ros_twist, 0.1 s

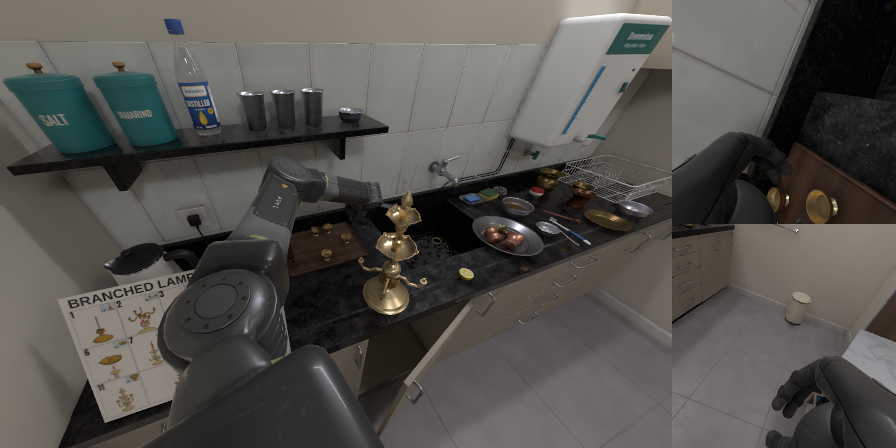R 96 -732 221, 9 32 -94, 96 -27 0, 19, tips 15 30 124, 23 64 125, 7 64 125, -10 40 66, -22 39 59. L 479 635 115, -26 19 -95, -61 -80 1, 45, tips 15 -17 124, 24 -77 125, 7 -77 125, -10 -40 66, -21 -39 59. Base. Head 57 38. Camera 36 72 666, 43 66 -62, 84 -54 0

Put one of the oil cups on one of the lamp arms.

right_twist: {linear: {x: 0.000, y: 0.000, z: 0.000}, angular: {x: 0.00, y: 0.00, z: 0.00}}
right_gripper: {position: 0.019}
right_thumb: {thumb_x: 0.000, thumb_y: 0.000, thumb_z: 0.000}
right_index: {index_x: 0.000, index_y: 0.000, index_z: 0.000}
right_middle: {middle_x: 0.000, middle_y: 0.000, middle_z: 0.000}
right_ring: {ring_x: 0.000, ring_y: 0.000, ring_z: 0.000}
right_little: {little_x: 0.000, little_y: 0.000, little_z: 0.000}
left_twist: {linear: {x: -0.028, y: 0.044, z: -0.098}, angular: {x: 0.07, y: 0.07, z: 0.39}}
left_gripper: {position: 0.046}
left_thumb: {thumb_x: 0.000, thumb_y: 0.000, thumb_z: 0.000}
left_index: {index_x: 0.000, index_y: 0.000, index_z: 0.000}
left_middle: {middle_x: 0.000, middle_y: 0.000, middle_z: 0.000}
left_ring: {ring_x: 0.000, ring_y: 0.000, ring_z: 0.000}
left_little: {little_x: 0.000, little_y: 0.000, little_z: 0.000}
cmd_vel: {linear: {x: 0.000, y: 0.000}, angular: {z: 0.00}}
head: {pan: 0.00, tilt: 0.00}
